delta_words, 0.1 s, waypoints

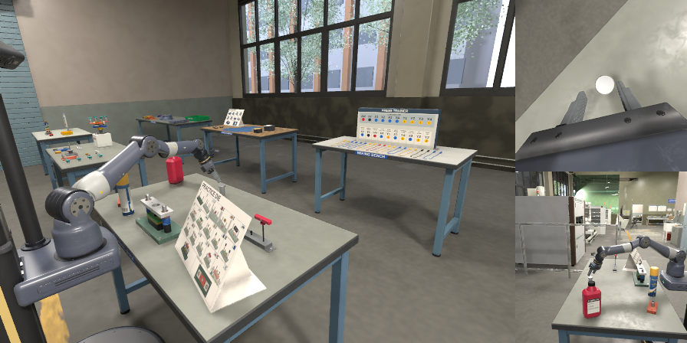R -243 479 1489, 47 88 10, 20 0 -98, 56. Base. Camera 580, -1 29 96, 100 4 0

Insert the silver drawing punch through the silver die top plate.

R right 13 down 16 near 3 tipaway 0 B500500500
